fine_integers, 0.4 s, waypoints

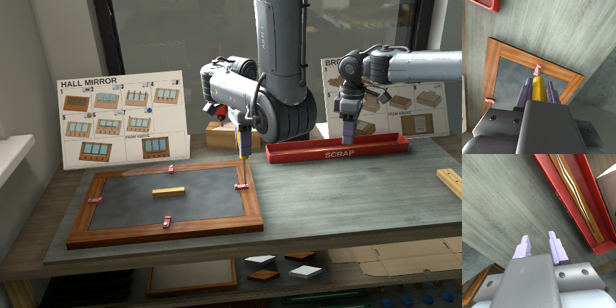R 306 -157 132, 0 0 -100, 65 -76 0, 40. L 357 155 160, 0 0 -100, -98 17 0, 27. Base. Camera -538 593 671, 81 -36 -47, -44 -90 -6
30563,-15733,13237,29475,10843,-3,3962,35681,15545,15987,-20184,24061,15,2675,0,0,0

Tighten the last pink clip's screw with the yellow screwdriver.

30485,-15758,13243,29470,10839,-12,3962,35481,15559,16186,-20168,24076,-126,0,3,16,2
